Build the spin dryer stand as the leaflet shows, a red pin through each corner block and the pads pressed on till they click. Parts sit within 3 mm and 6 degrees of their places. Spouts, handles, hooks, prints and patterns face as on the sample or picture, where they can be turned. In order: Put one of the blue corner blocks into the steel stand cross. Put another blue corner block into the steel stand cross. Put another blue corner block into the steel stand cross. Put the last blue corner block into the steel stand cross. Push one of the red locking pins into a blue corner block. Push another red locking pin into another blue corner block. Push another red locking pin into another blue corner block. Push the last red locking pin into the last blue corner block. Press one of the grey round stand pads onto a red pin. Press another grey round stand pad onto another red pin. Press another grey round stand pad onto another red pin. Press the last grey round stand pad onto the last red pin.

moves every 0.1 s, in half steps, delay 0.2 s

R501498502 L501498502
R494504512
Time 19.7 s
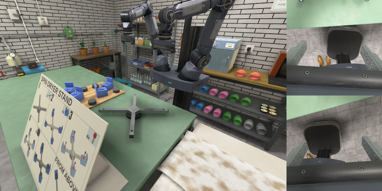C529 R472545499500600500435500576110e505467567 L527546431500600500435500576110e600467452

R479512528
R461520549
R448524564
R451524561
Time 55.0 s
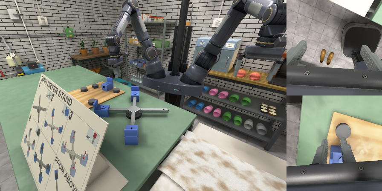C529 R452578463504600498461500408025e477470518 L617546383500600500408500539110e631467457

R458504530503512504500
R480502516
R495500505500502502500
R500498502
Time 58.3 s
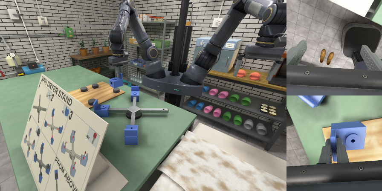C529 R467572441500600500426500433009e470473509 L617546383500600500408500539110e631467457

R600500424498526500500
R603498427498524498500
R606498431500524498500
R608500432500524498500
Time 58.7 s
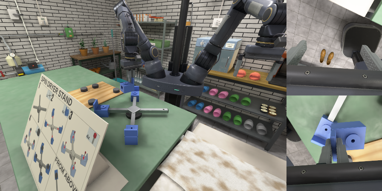C529 R488572424499600500415500447009e466478491 L617546383500600500408500539110e631467457

R609500436500524500500
R611500440498524500500
R612498444498524500500e550522412
R613498448498524500500e555524417
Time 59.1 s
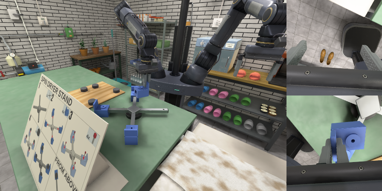C529 R511572411500600501407500462009e473482471 L617546383500600500408500539110e631467457

R615498449498524498500
R620502453498524498500
R614510458500524500500
R607522461500524500500
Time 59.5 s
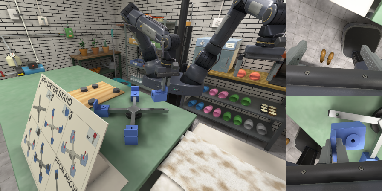C529 R535572400500600500402500479009e486487455 L618546383500600500408500539110e631467457

R586548469500522498500
R553570481498518498500
R525568492498514498500
R508548499498510500500e509524480
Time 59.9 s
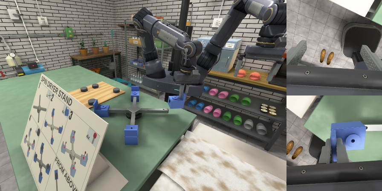C529 R553582393500600501400500494009e501494444 L618546383500600500408500539110e631467457

R500524502
R498508502500502500500
hold
hold
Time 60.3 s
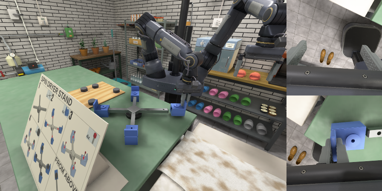C529 R554589392500600500400500499009e502497441 L618546383500600500408500539110e631466457

hold
hold
hold
R496496503
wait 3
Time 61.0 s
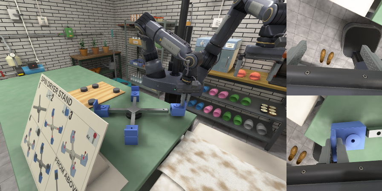C529 R554589392500600500400500499009e502497441 L618546383500600500408500539110e631466457

R495512505
R489522504
R480518503
R472506503
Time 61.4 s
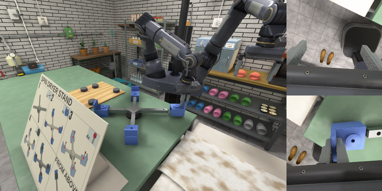C529 R553591393500600500400500499009e501498441 L618546383500600500408500539110e631466457

R464498502
R456498502
R451498500
R452498502
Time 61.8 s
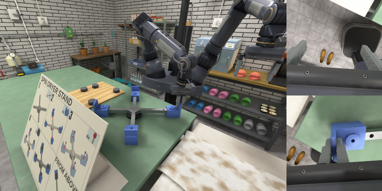C529 R546592392500600500400500499009e497497442 L618546383500600500408500539110e631466457

R460498503
R470498501
hold
R494498503
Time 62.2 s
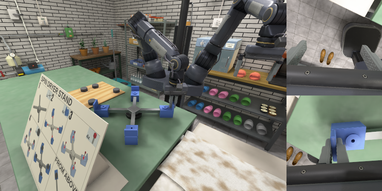C529 R538592392500600500400500499009e492496444 L618546383500600500408500539110e631466457

hold
hold
R496498503500500500511
hold
hold
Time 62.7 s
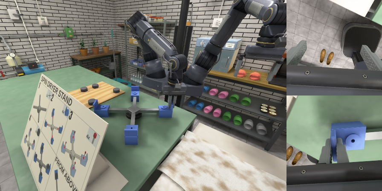C529 R537592392500600500400500498009e491496444 L618546383500600500408500539110e631466457

hold
hold
hold
R500500502
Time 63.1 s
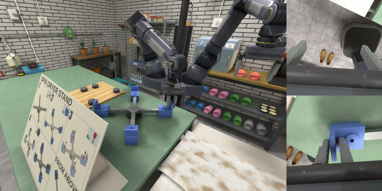C529 R537592392500600500400500499020e491496444 L618546383500600500408500539110e631466457

hold
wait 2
R500472502
R498444502
R492408503
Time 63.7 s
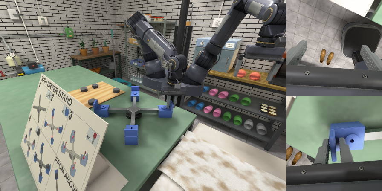C529 R537592392500600500400500499020e491496445 L618546383500600500408500539110e631466457

R484390503e486466537
R464378502e477464545
R440386502500502500506e470468548
R409412502496506501500e460470552
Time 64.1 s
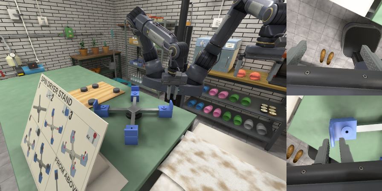C529 R535573392500600500400500498020e488488453 L618546383500600500408500539110e631467457

R386440500494512501500
R372476502492514501500
R366500501492516501500
R367516503492516501500
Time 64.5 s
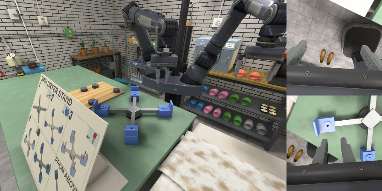C529 R515557392500600497400500504026e479483464 L618546383500600500408500539110e631467457

R362524502492516501500
R365528505490514502500e452510537
R368526509490514502500
R366528513490516502500
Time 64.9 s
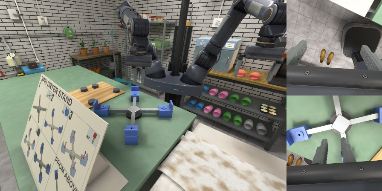C529 R488560392499600491401500515026e470483472 L617546383500600500408500539110e631467457

R366528513490516502500
R367528517490516504500
R370528521492516503500
R370528525492516503500
